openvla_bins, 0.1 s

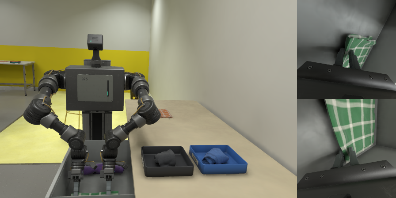R -353 469 1178, 3 94 -34, 13 -34 -93, 18. L -198 471 1197, 3 94 -34, 13 -34 -93, 17. Base. Camera 1385, 5 -97 -22

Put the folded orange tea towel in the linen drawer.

127 126 133 128 128 128 41 127 127 133 128 128 128 39 128 128 128
